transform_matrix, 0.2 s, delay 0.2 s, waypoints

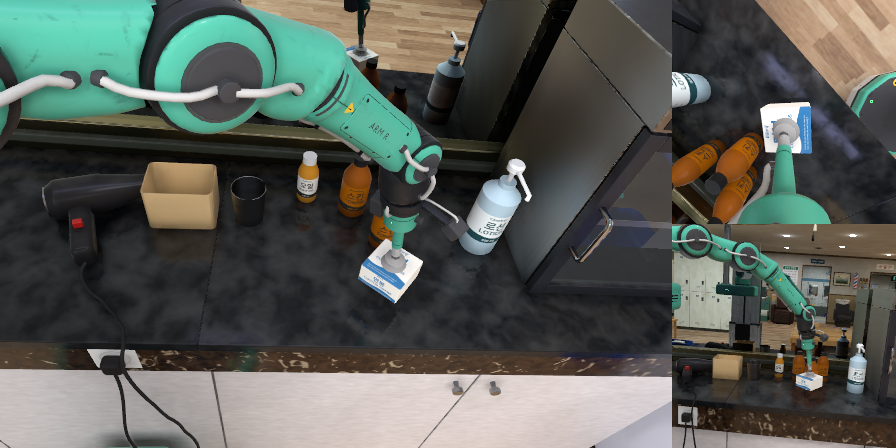R 387 -530 96, 9 -16 -98, -76 62 -18, 0. Camera -87 -331 712, 67 -12 -73, -4 -99 12
matrix: -0.638 -0.765 0.095 0.387 -0.768 0.620 -0.163 -0.530 0.066 -0.176 -0.982 0.096; gripper: 0.000

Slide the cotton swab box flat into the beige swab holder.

matrix: -0.637 -0.766 0.089 0.406 -0.768 0.621 -0.154 -0.488 0.062 -0.167 -0.984 0.158
